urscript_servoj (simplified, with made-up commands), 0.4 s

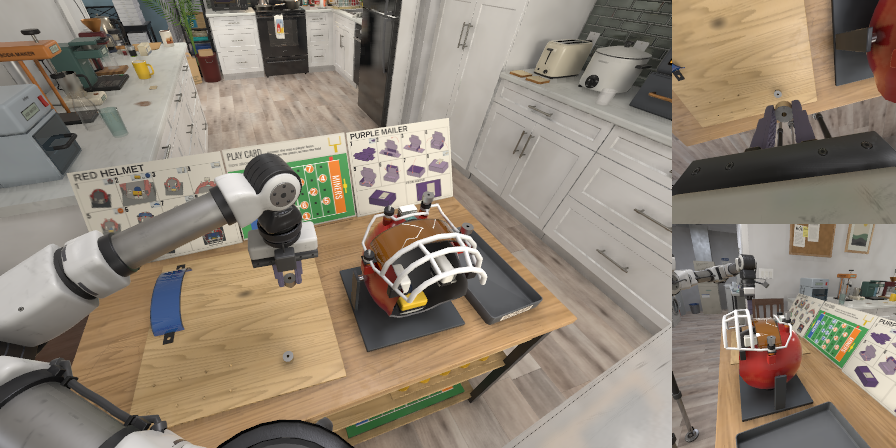R joints -50 94 77 130 78 98 -70, 583 -96 248, 0 0 -100, -21 -98 0, 22. Torso joints 684. Base. Head -25 43. Camera 245 -36 701, 66 -31 -68, -43 -90 0
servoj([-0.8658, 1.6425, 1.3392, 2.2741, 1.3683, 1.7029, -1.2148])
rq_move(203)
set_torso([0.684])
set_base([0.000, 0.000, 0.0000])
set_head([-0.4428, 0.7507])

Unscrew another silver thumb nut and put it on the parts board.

servoj([-1.1370, 1.4901, 1.5402, 2.4357, 1.6070, 1.6583, -0.6310])
rq_move(255)
set_torso([0.683])
set_head([-0.4456, 0.7504])
